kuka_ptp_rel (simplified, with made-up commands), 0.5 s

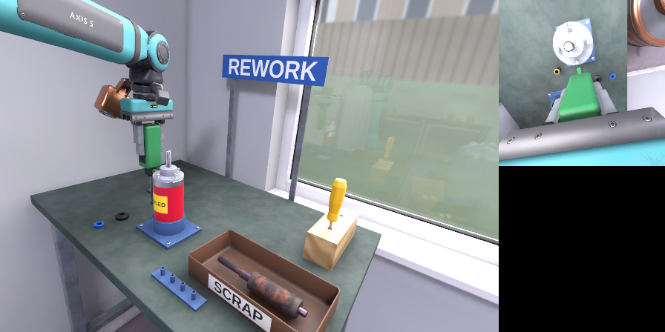R joints -46 5 91 0 84 -69, 512 470 986, 0 0 -100, -90 -43 0, 42. Camera 415 -178 1168, 49 81 -32, 87 -49 9

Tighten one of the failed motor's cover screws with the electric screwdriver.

PTP_REL {A1 0.75, A2 -0.30, A3 0.41, A4 -0.01, A5 -0.11, A6 -0.75}
GRIP(31.8)
